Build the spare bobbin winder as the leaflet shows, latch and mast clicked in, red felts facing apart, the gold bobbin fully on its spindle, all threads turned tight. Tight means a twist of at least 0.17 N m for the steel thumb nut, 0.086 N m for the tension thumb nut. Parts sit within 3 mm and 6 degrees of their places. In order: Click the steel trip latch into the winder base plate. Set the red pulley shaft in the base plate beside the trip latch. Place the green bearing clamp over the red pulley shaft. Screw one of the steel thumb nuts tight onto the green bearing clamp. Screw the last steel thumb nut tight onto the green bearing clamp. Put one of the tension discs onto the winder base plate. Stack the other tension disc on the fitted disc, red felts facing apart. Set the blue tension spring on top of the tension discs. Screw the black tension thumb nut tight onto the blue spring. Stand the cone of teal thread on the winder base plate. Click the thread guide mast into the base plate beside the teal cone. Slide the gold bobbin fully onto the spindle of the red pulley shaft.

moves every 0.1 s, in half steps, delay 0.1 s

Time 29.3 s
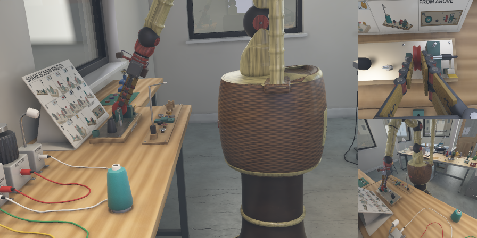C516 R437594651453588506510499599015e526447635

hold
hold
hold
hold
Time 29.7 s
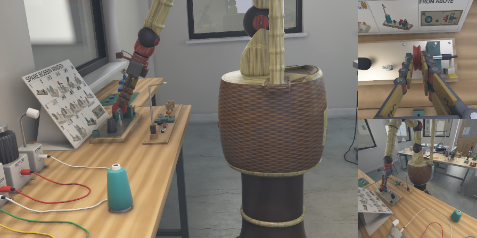C516 R436594651453588506510499599015e526447635

hold
R503496503500500500511
hold
hold
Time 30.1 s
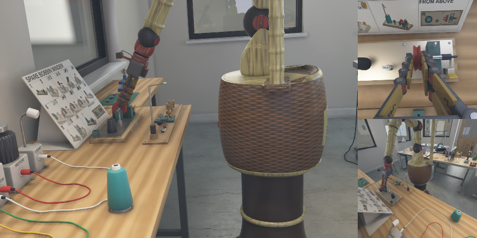C516 R437594651453588506510499599015e526446635

hold
hold
R502498501
hold
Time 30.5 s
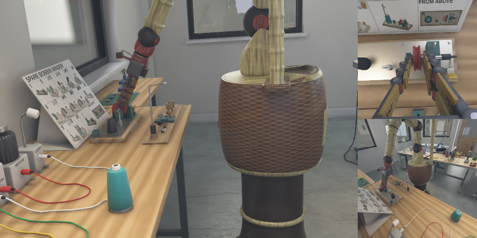C516 R437594651453588506510499599027e526446635

hold
hold
R508480500500498500500
R515464500501492498500
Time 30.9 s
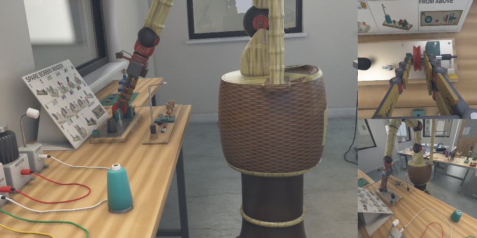C516 R437594651453588506510499599027e526447635

R523470499504476495500
R534488498507460492540
R541502496507452490540
R547508495508448488540
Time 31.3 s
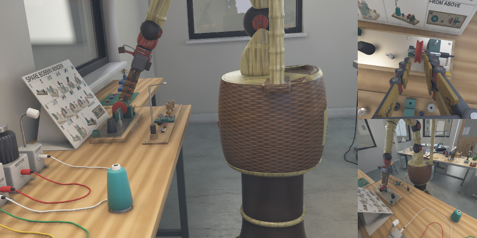C516 R442589651456590500489495599027e525438637

R552514495508448488540
R552516495510448488540
R554518493510448488540
R554518493508448488540
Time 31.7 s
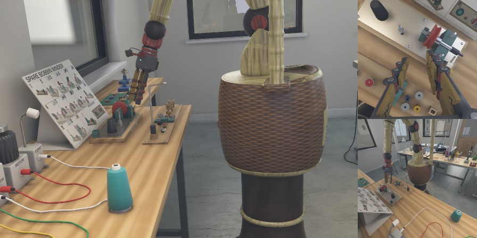C516 R452592649466594491451491586042e521435641

R556520496508450486540
R554520495510450486535
R552520495510448488500
R554518495508448488500
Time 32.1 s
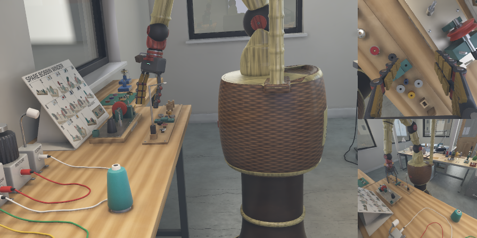C516 R464597648480597487421491560077e518434644

R554520495508450488500
R549520496510452488500
R541520496509456490500
R532518497507464492500
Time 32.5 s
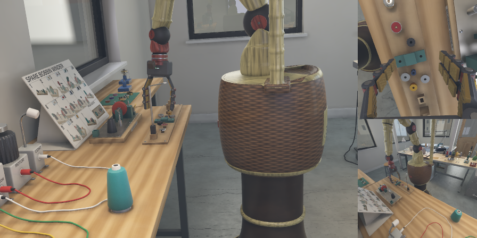C516 R474602647493599489403496525090e514435644

R521520500504476493500
R510520501501488496500
R504512499501496498500
hold
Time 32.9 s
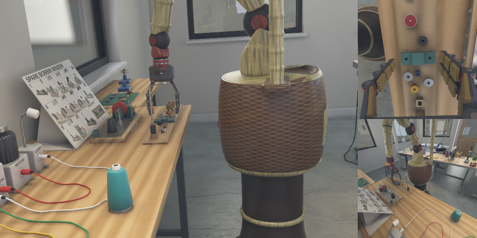C516 R478607647499600491400500510090e510438644

hold
hold
R499512502
R499526504
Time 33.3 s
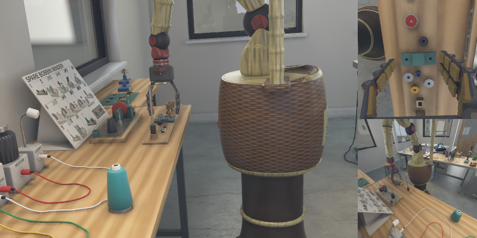C516 R478607647499600491400500510090e509438644

R499526504
R501518502500500500483
R504508499
R502500501
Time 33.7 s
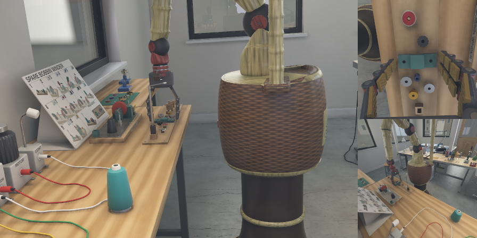C516 R477613647500600491400500510090e505443646

hold
R502498501
hold
hold
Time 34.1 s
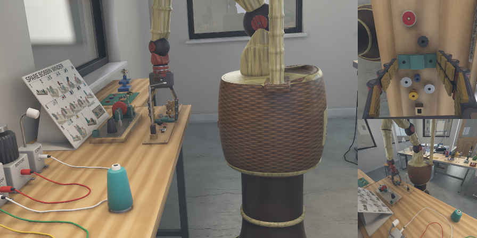C516 R477613647499600491400500510080e505443646

hold
hold
R502478501499502502504
R498456501
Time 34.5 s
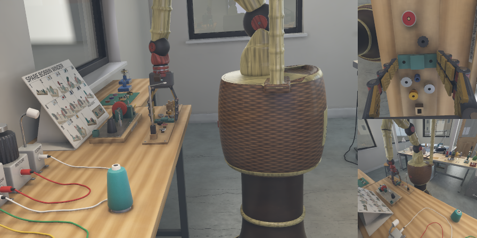C516 R477612647499600491401500510080e505443645

R485432508500500500500
R469420514
R443422523
R425434528
